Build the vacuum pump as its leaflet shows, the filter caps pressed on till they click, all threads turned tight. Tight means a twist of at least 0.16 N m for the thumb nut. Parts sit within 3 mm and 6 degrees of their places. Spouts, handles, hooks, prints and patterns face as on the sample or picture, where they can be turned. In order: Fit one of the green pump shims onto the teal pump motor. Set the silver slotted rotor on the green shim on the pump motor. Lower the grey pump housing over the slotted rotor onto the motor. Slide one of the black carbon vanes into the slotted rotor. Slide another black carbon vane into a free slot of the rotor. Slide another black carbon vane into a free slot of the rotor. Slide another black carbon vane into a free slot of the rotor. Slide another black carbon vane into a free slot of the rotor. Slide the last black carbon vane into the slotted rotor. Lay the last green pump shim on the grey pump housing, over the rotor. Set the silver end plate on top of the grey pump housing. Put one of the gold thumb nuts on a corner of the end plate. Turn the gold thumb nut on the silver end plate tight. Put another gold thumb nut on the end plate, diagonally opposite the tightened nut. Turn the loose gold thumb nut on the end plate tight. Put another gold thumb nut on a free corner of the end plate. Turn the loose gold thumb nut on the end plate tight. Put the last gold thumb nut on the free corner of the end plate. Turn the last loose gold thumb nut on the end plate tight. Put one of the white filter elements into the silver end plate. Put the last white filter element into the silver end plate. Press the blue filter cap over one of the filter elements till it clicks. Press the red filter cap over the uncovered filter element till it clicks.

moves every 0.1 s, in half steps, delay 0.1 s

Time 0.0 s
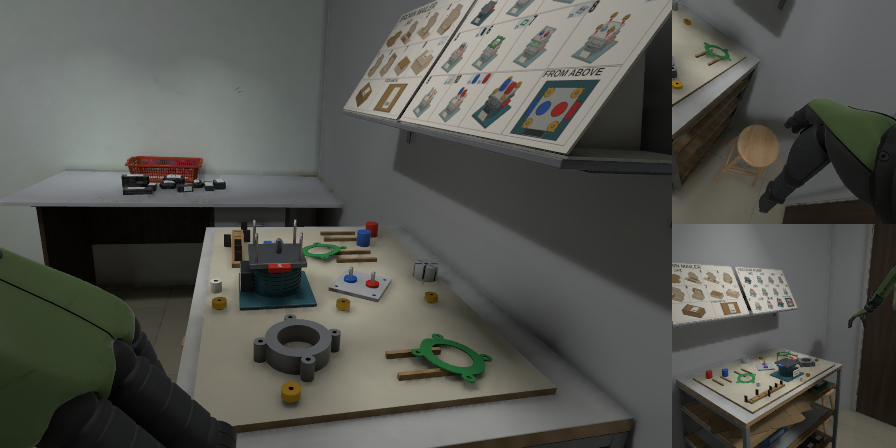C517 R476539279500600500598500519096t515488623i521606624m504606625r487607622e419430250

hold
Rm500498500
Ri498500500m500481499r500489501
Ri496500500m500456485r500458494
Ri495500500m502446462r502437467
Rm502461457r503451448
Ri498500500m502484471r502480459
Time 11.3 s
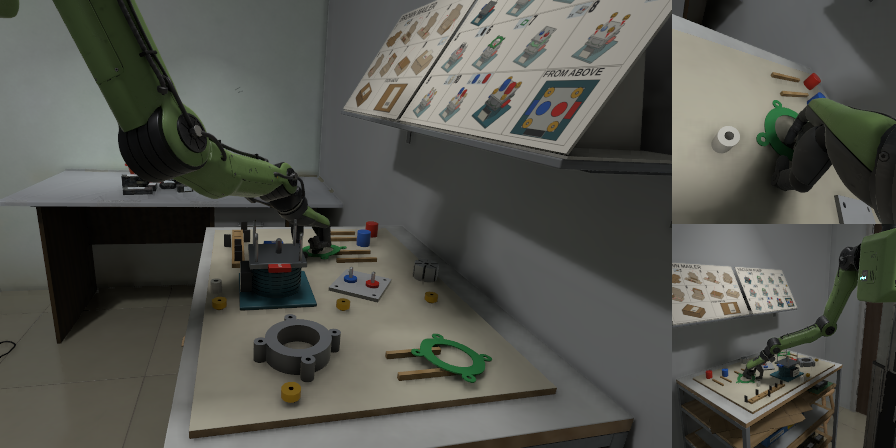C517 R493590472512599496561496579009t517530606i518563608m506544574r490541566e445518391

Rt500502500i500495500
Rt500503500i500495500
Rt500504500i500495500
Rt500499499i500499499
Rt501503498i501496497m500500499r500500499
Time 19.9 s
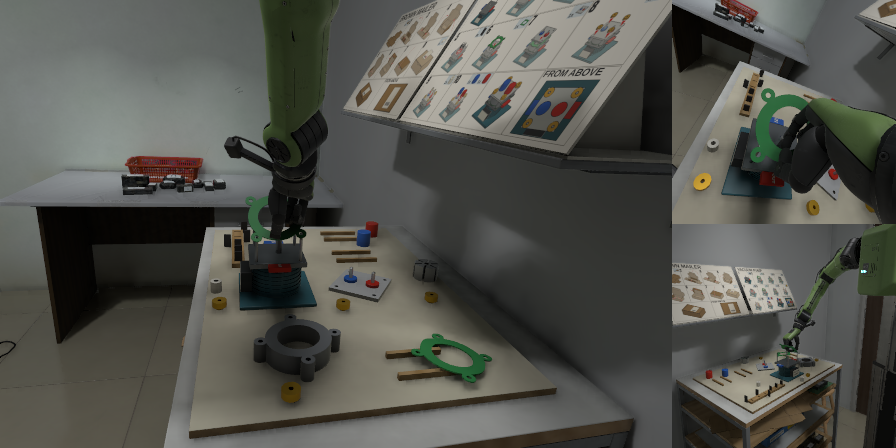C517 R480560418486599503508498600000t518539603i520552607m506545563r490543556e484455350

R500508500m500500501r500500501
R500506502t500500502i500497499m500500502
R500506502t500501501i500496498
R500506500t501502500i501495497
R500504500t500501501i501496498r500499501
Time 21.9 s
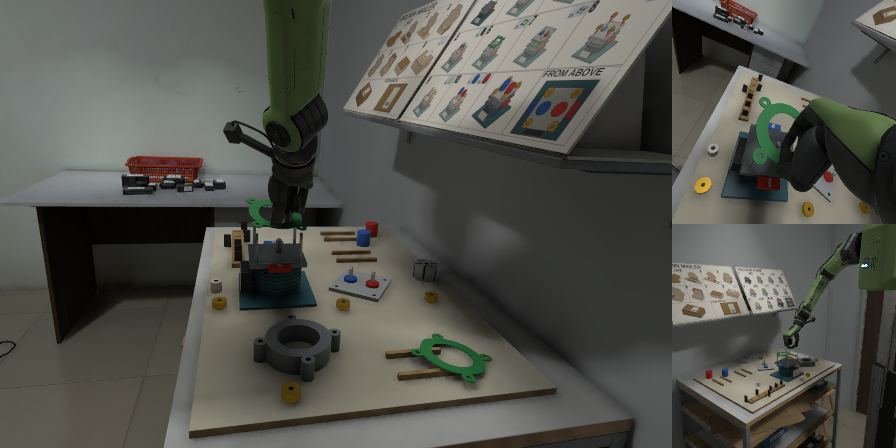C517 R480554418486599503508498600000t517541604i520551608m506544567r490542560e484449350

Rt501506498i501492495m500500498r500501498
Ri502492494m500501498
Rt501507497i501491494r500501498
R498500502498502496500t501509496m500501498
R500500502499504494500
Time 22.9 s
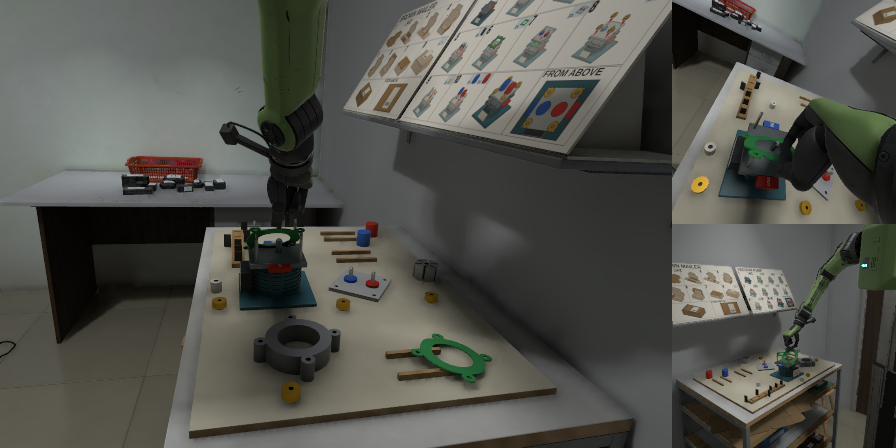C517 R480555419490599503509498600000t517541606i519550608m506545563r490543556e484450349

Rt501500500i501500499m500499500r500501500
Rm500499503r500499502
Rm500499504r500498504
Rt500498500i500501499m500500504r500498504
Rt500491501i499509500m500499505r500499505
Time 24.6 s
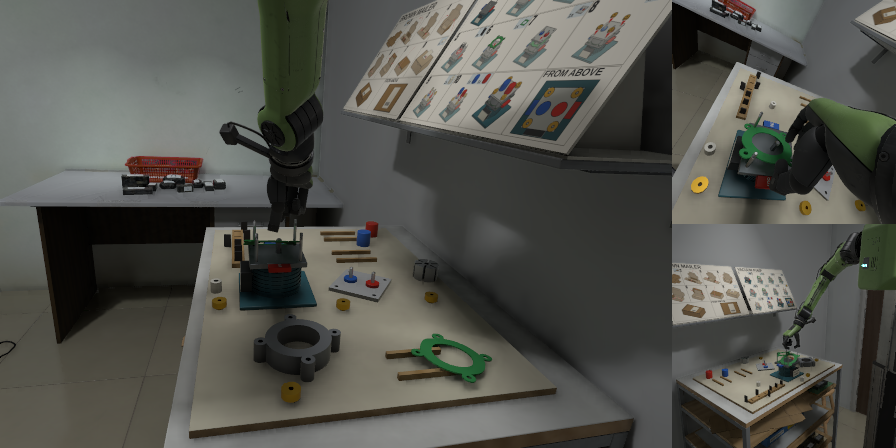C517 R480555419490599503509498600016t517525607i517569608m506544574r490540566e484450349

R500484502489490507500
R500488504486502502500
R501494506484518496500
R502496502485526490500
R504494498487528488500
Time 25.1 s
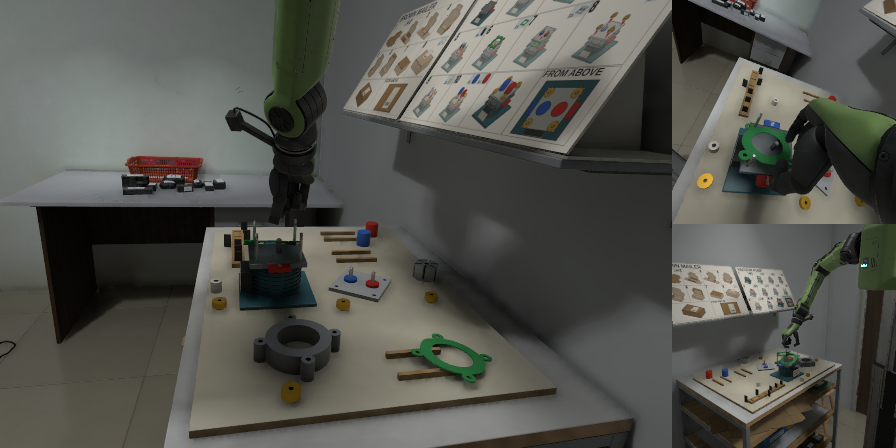C517 R480552419489599493514509599016t517525607i517569608m506544574r490540566e489442357

R510492499489528489500
R516492498491530489500
R521494496493530489500
R525494495497530488500
R529494493499532488500
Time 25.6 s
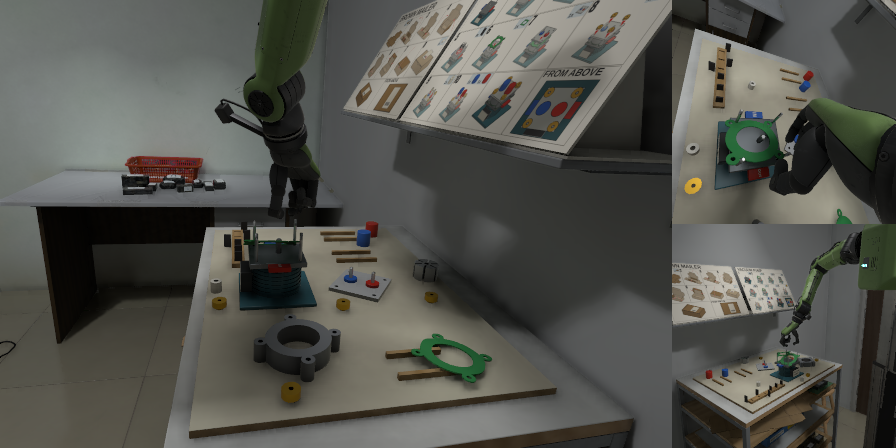C517 R485551418496599486542514590016t517525607i517569608m506544574r490540566e490441359

R531496489501532490500
R532500487501530490500
R534502486503532490500
R532502486503532490500
R528504483503530490500
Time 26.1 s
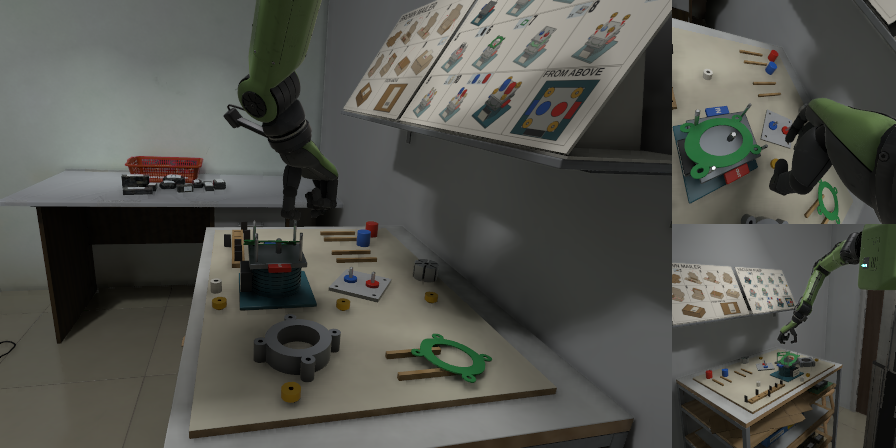C517 R494550415501599488569508572016t517525607i517569608m506544574r490540566e487445354

R522506482503530488500
R518504484501530488500
R511502489501526490500
R507502495501518494500
R502500500500508496500
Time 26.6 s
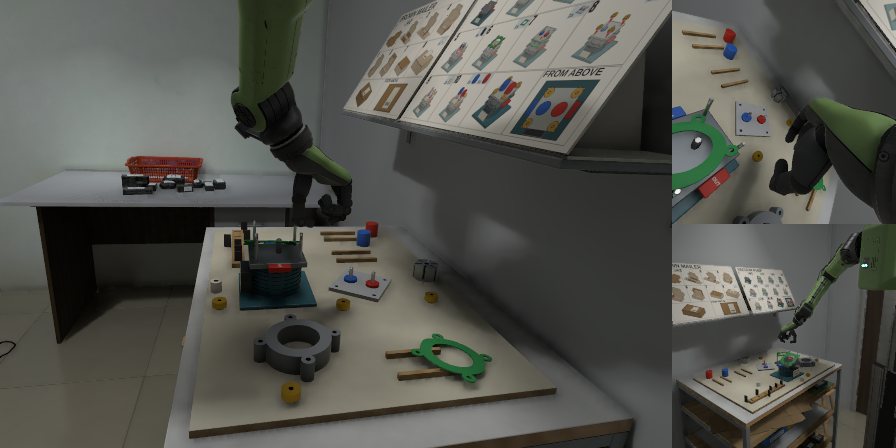C517 R499552410507599488586500551016t517525607i517569608m506544574r490540566e480456347

hold
R500500500500500500500
hold
B500500501
B500500509
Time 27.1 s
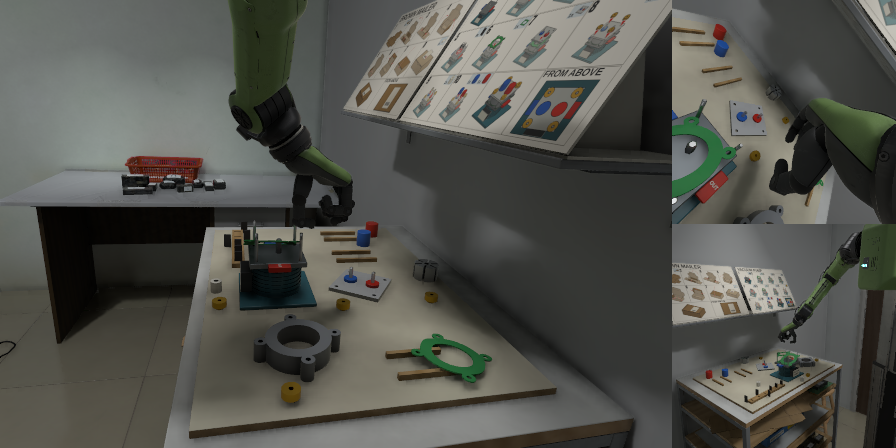C517 R500552411508599488587499550016t517525607i517569608m506544574r490540566e480456347

B500500523
B500500540
R498500504 B500500554
R497500506 B500500563
B500500567
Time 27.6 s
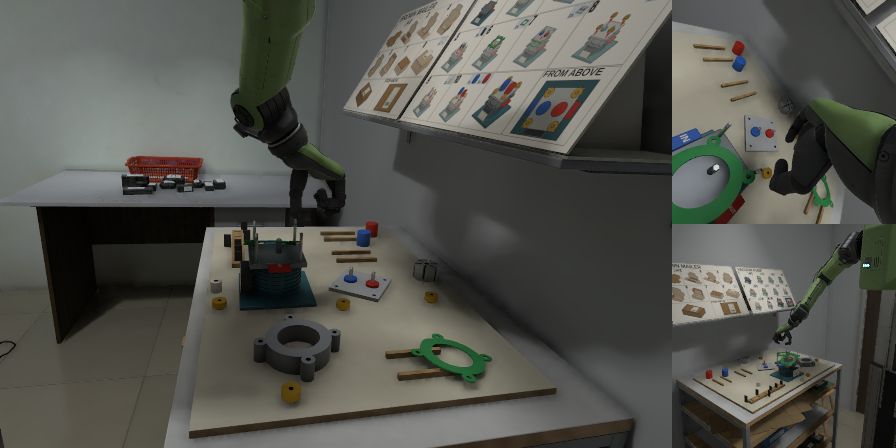C517 R495552428509599489579499561016t517525607i517569608m506544574r490540566e484457365

B500500567
B500500563
B500500554
B500500542
B500500527
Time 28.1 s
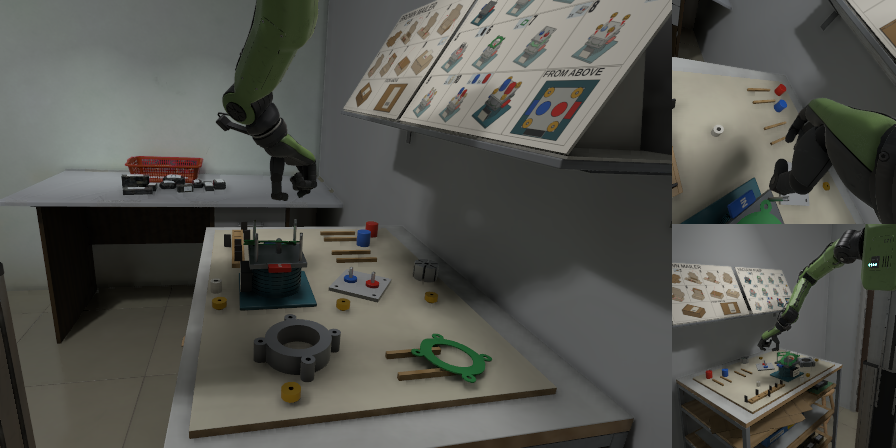C517 R481552457512599492563499578016t517525607i517569608m506544574r490540566e485457392

R500498498 B499500512
R502498496 B493500506
B481500511
B467499520
R499498494 B455499529
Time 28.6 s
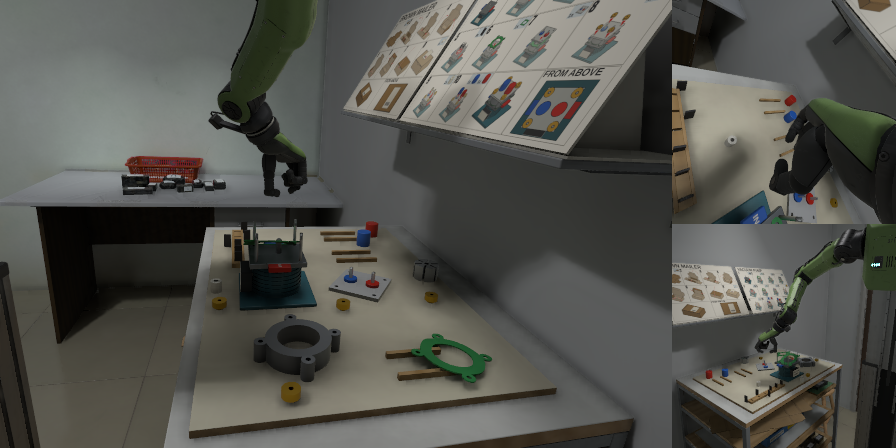C517 R477552459512599492558500581016t517525607i517569608m506544574r490540566e486456391

B446499533
B441498537
B440498540
B442498537
B447498533
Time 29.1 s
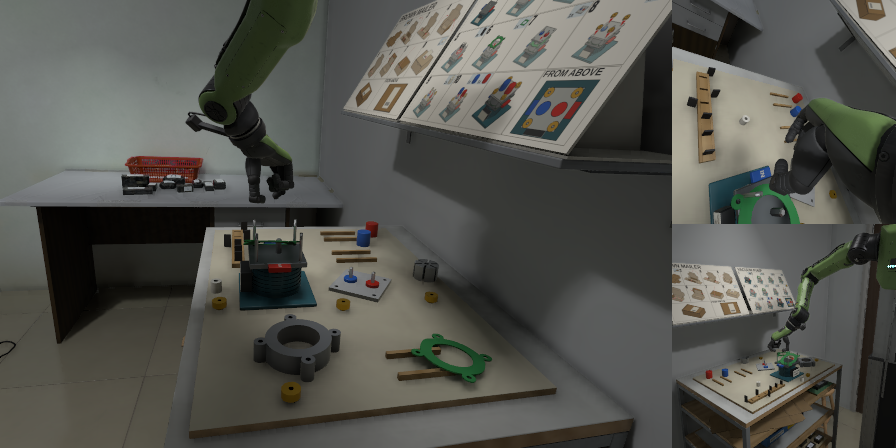C517 R472551442513599494547499588016t517525607i517569608m506544574r490540566e490457376

B455499528
B467499520
B481500512
R499502506
hold
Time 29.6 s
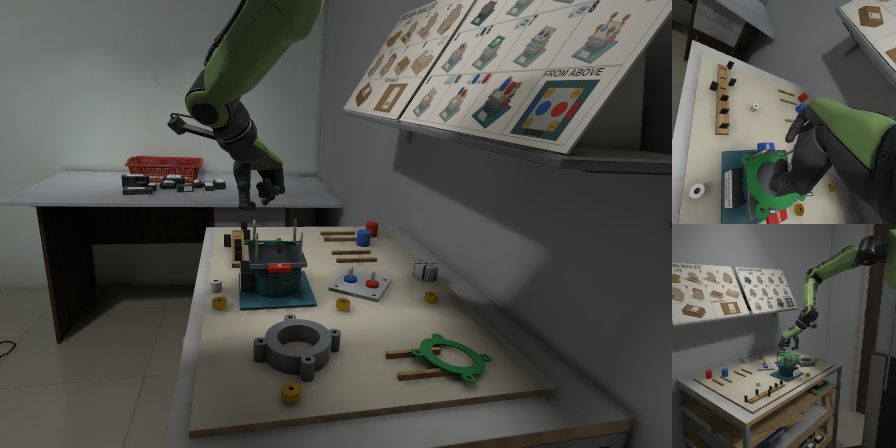C517 R470551432513599496539499592016t517525607i517569608m506544574r490540566e493456370

hold
hold
hold
hold
hold
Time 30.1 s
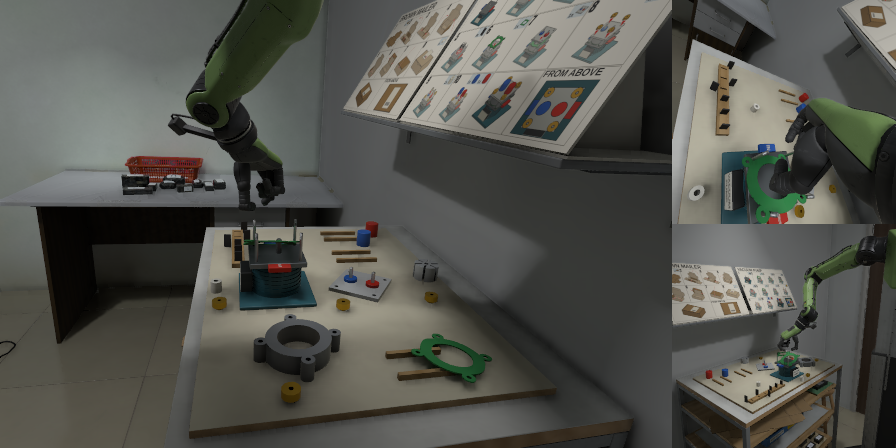C517 R470551432514599495539499592016t517525607i517569608m506544574r490540566e492456370

hold
hold
hold
R501504492500508498500
R499508488500518496500
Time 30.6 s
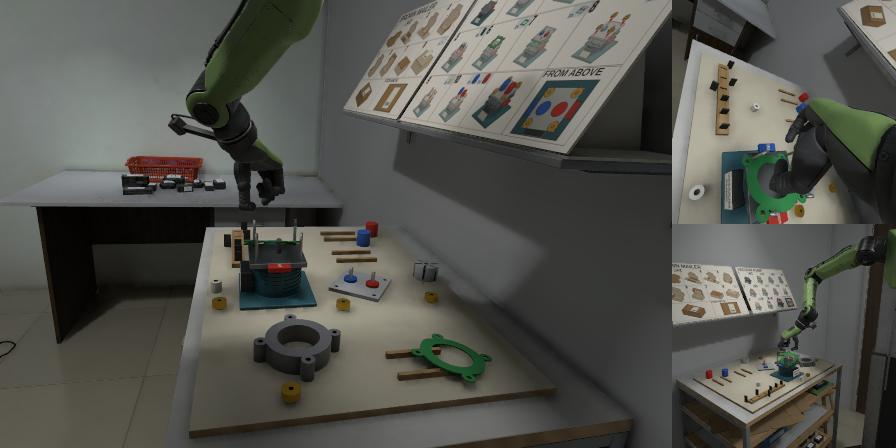C517 R470552433514599495540499592016t517525607i517569608m506544574r490540566e492458369

R497512488501528494500
R497514488499532494500
R497514488495534493500
R497514488493534493500
R497514490493534493500
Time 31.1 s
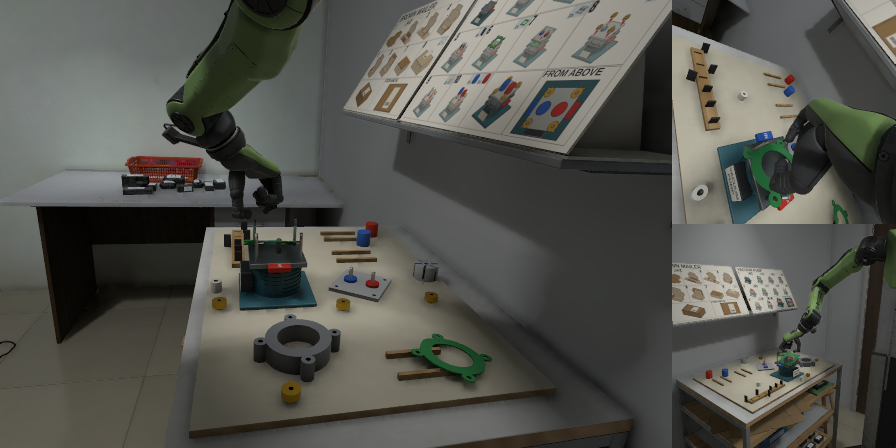C517 R470555429517598489564498577016t517525607i517569608m506544574r490540566e483476360

R497512492491534493500
R497512494491534495500
R497512494491534495500
R496512496489534495500
R496510496489534495500
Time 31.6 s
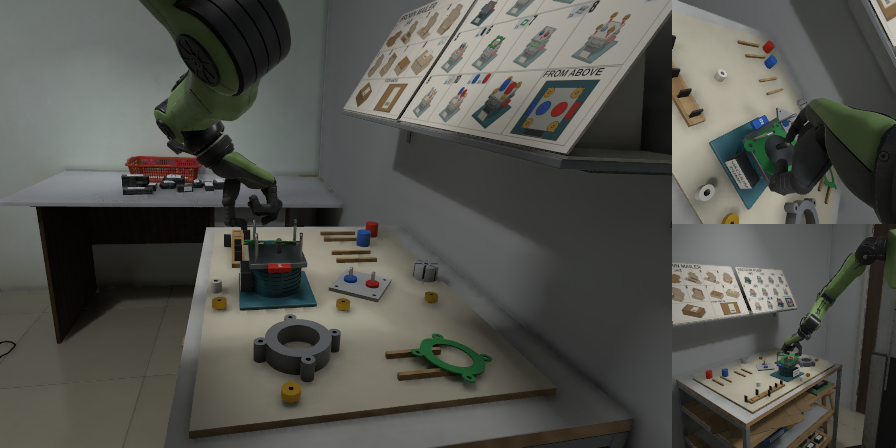C517 R468559426516595474585500552016t517525607i517569608m506544574r490540566e471491362

R496510496489534495500
R494508495489532495500
R494506495491524495500
R496504498494518497500
R498502498496510498500
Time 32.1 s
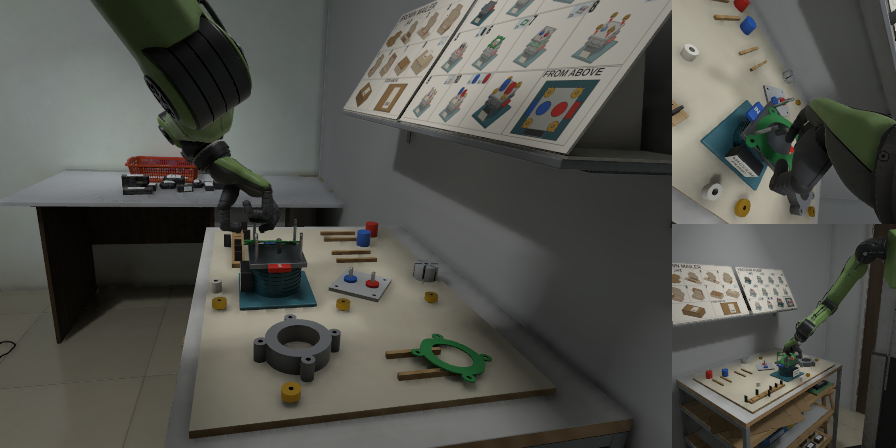C517 R467562424511591461597500525016t517525607i517569608m506544574r490540566e462498369

hold
hold
hold
R502514502502504500500
R502526502504508502500
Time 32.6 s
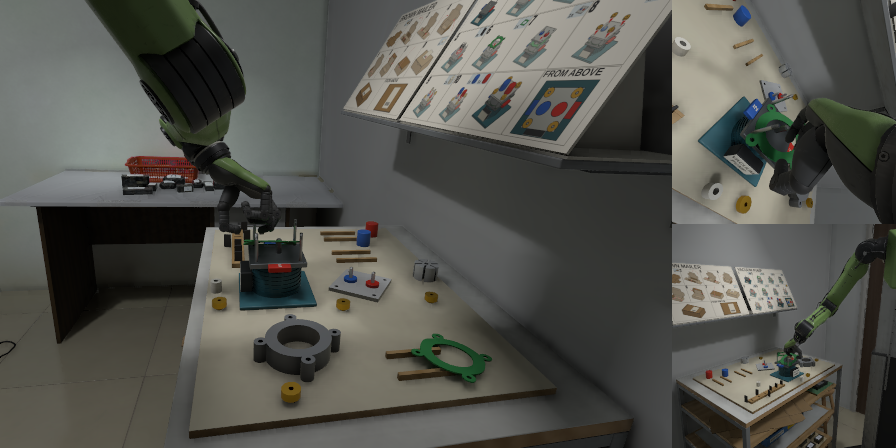C517 R467563424510591460597500523016t517525607i517569608m506544574r490540566e461498370

R500526500502508502500
R500520500500506502500
R500510500
R500502500
hold
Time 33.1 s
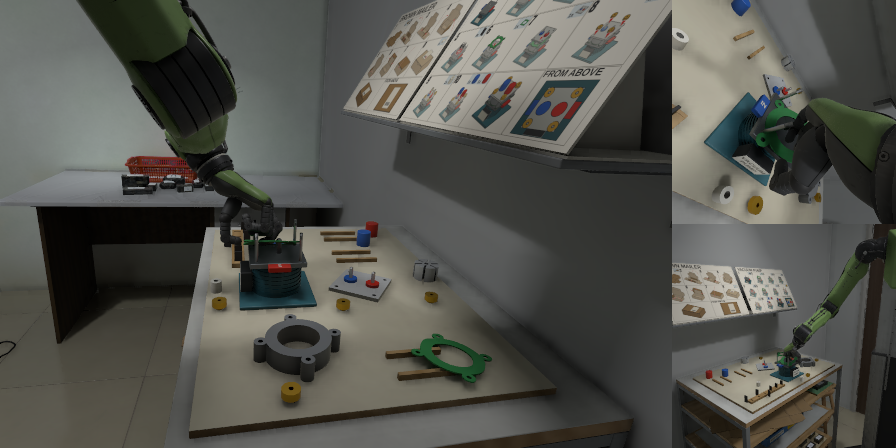C517 R467567424507592460598501518016t517525607i517569608m506544574r490540566e459500371

hold
R500500500t500505500i500495500
hold
Ri500495500
Ri500495500
Rt500502500i500495500
Ri501495500
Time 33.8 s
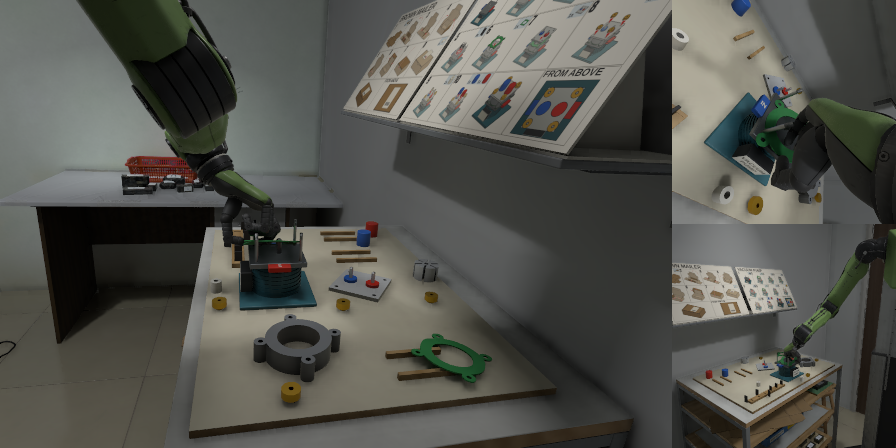C517 R467567424507592460598501518008t517530607i518562608m506544574r490540566e459500370

Rt501503500i501495500
Rt501504500i501495500
Rt500501499i500498499
Rt500505496i500495496m500500498r500500498
Rt500504497i500497497m500500497r500500497
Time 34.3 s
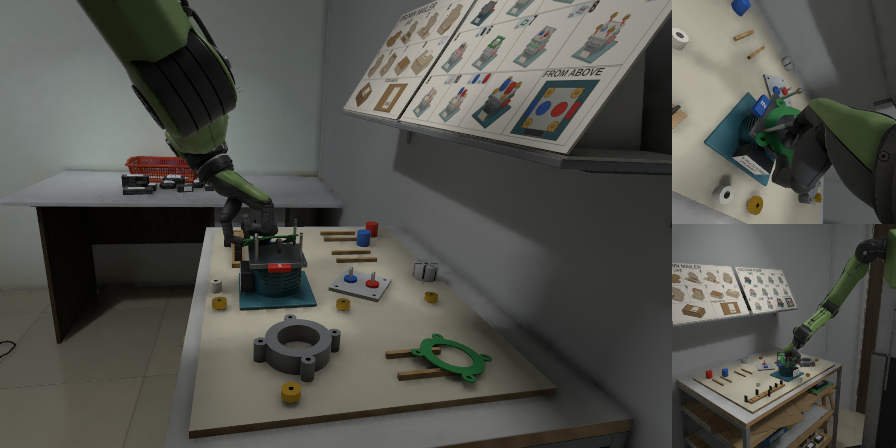C517 R467567424507592460598501518004t518531607i518557608m506544574r490540566e459500370

Rt500505497i501496498m500500497r500500497
Rm500500497r500501497
Rm500500497
hold
hold
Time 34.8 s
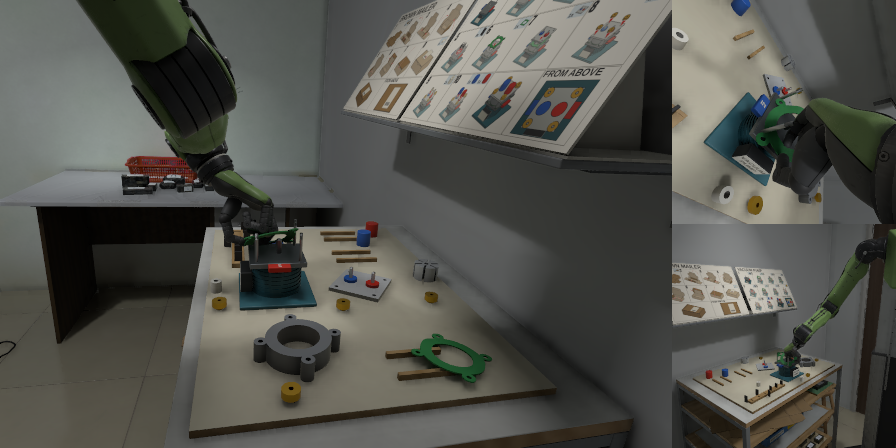C517 R467567424507592460598501518003t517533607i519558608m507544569r490541561e459500370

R500496500
R500488500e500488500
R500480500e500478500
R500484500e500482500
Rt501506497i501494498m500500498r500500498
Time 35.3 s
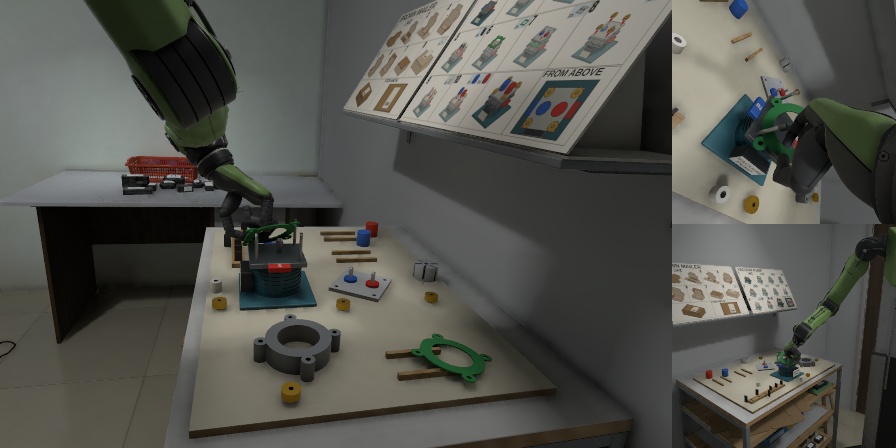C517 R467564424507592461598501519003t517533607i519557607m507544569r490541561e459496370

hold
Rt501507496i501493498m500500498r500501498
Rt501508495m500501498r500501498
Rt501509494i501493497
R498490500
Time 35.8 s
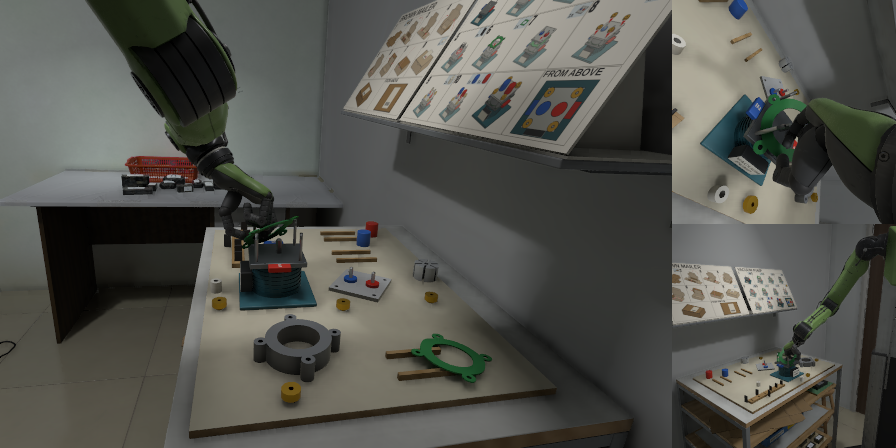C517 R467564424507592460598501518003t517532608i519556607m507545566r490542558e459496370

R498474500500496498500t501511493i501492496m500500498r500501498
R500458500500492496500
R500444498501488494500
R498444498501488494500i501494498m500500499
R498454500498492496500
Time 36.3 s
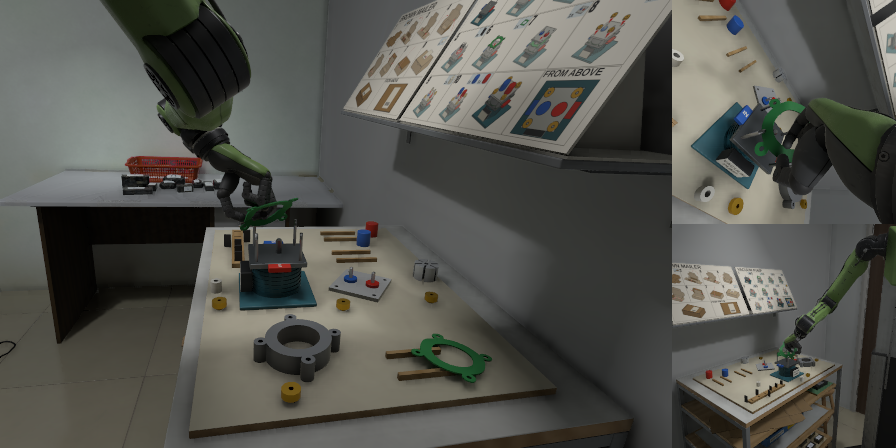C517 R467553424514592462596496526003t517532608i519555606m507545564r490543556e465492369

R498470502498494496500
R498486500
hold
hold
R507504491508502499500
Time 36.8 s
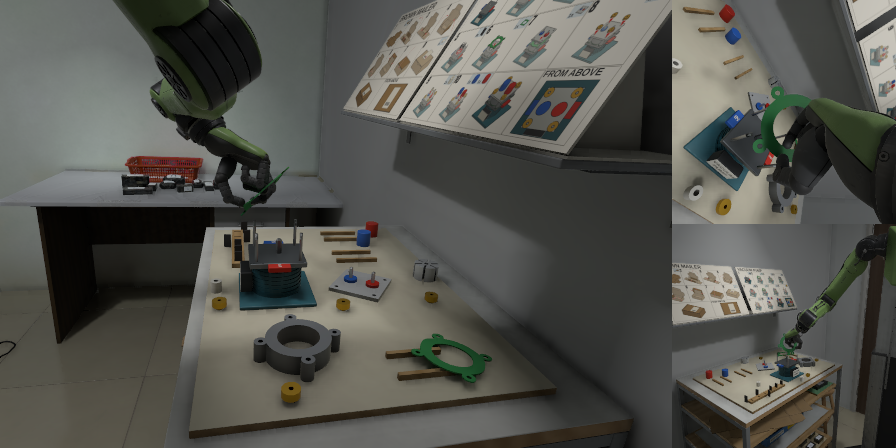C517 R467549424516591463596495529003t517532608i519555606m507545563r490543556e466491369

R516506482517504496500t502511491i501495499
R525506471523506495500
R532506463527510493500
R537508462527514493500
R539508462527516495500
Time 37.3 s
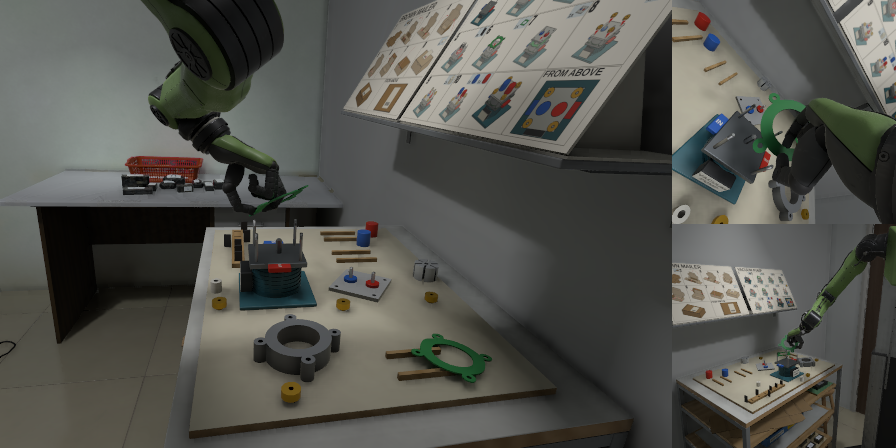C517 R475551416519597483597484517003t518533608i519556607m507545563r490543556e474484360

R540508464529516495500
R540508464527514497500
R534506470522512499500
R525502479516510498500
R513500489
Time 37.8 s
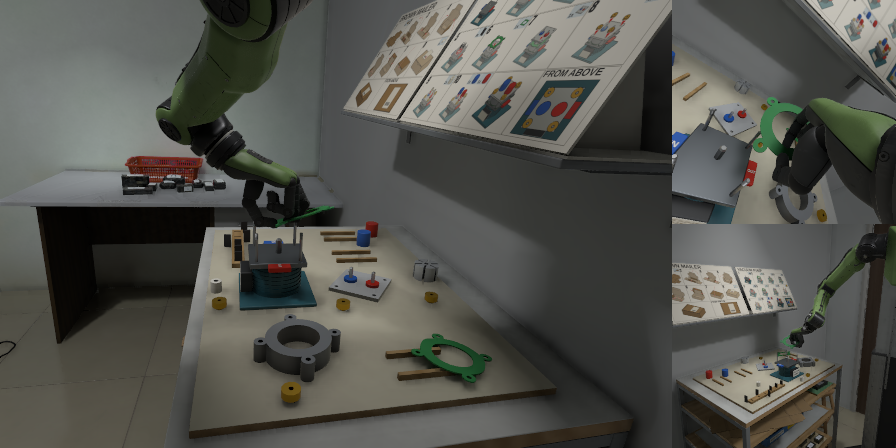C517 R484552409520598500598480503003t518533607i519557607m507545563r490543556e482473354

hold
R500500502500500500500
hold
B500500501
B500500511
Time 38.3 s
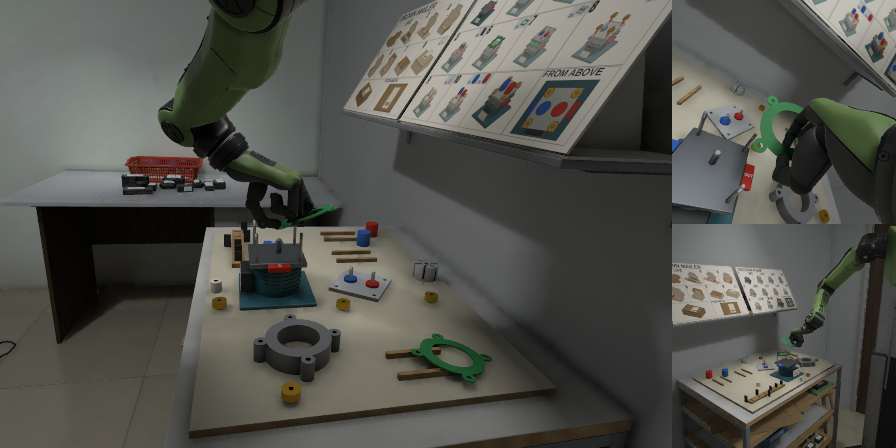C517 R485552409521598501598479502003t518533607i519557607m507545563r490543556e482473354

B500500529
R498500502 B500500545
B500500551
B500500547
B500500532
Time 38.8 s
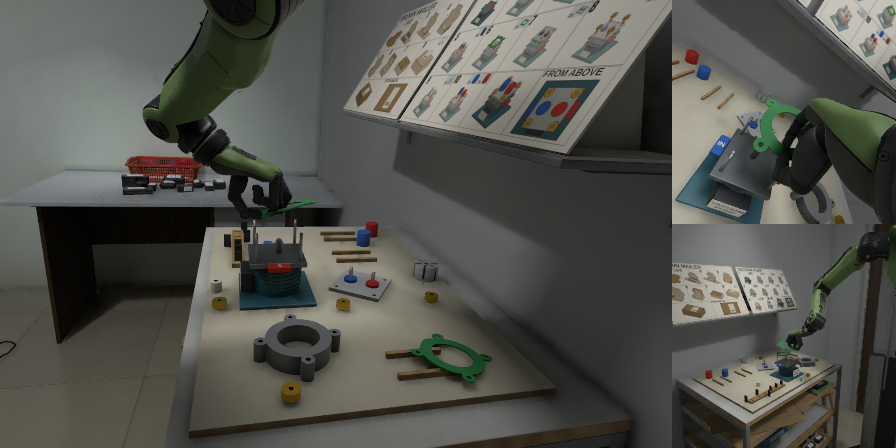C517 R470552426520598504596479518003t518533607i519557607m507545563r490543556e478473369

B500500513
R502500496
hold
hold
hold
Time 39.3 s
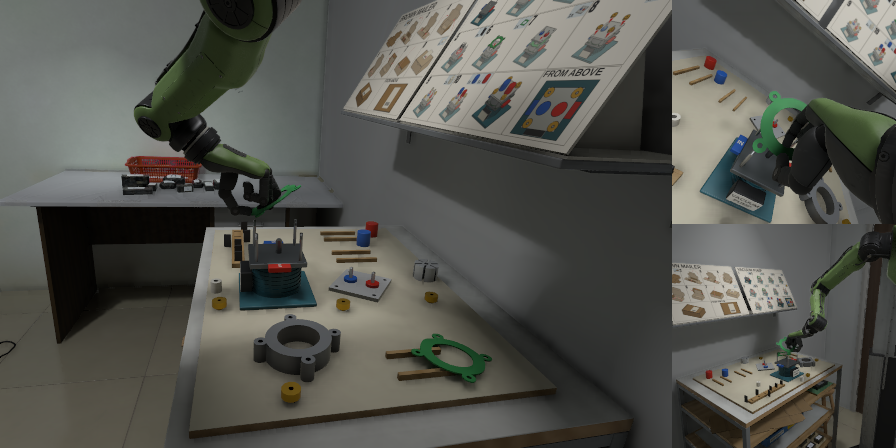C517 R470552426520598504596479519003t518533607i519557607m507545563r490543556e477473371

hold
hold
R500500498500502500500t501511491i500494499
hold
hold
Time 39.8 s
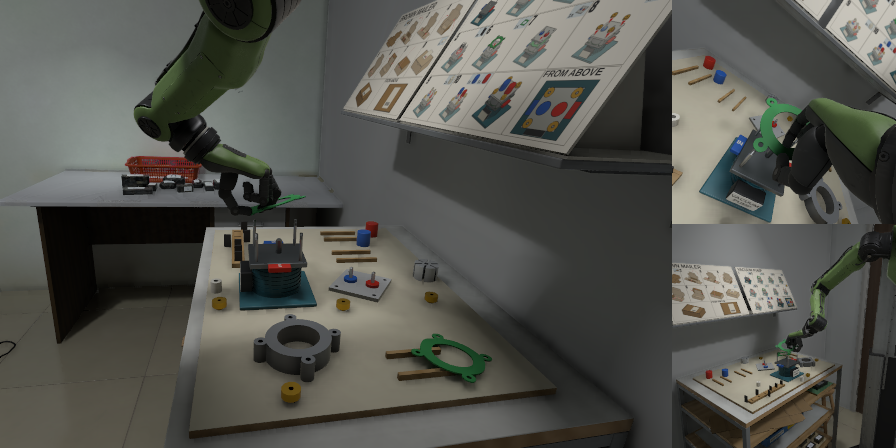C517 R470553426520598504596479518003t518534607i518558609m507545563r490543556e477473371

hold
Rt501510493i501491496
hold
R500508500e500508500
R500518500e500520500
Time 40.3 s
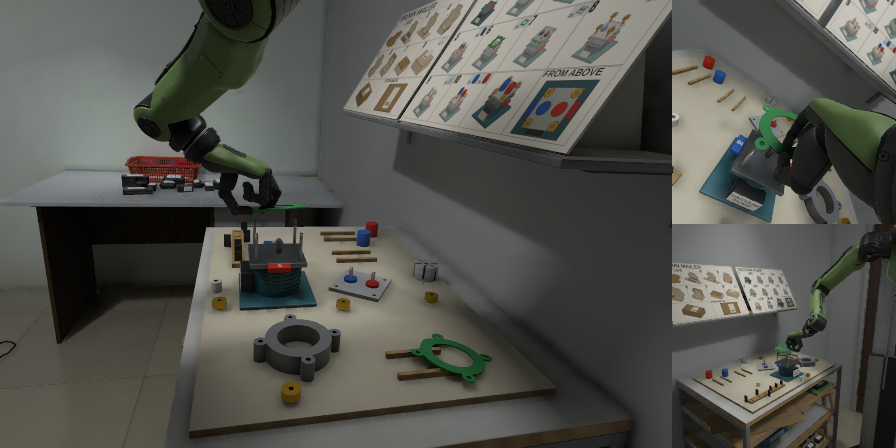C517 R470554426520598504596479518003t517534606i518559609m507545563r490543556e477474371

R498522500e502524500
R498516500e502516500
hold
hold
hold
